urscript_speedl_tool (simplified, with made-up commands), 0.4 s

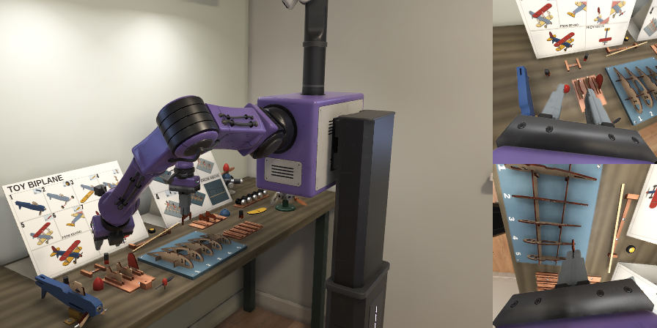R -205 501 1460, 0 100 1, -95 0 30, 2. L -365 471 1115, -36 71 61, 86 0 51, 40. Base. Camera 628, 0 22 97, 100 -1 0

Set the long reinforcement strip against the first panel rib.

right: speedl(in_tool([0.195, -0.011, -0.003, -0.01, 0.00, -1.57]), a=5)
right: rq_move(255)
left: speedl(in_tool([0.000, 0.000, 0.000, 0.00, 0.00, 0.00]), a=5)
left: rq_move(145)
set_base([0.000, 0.000, 0.000])
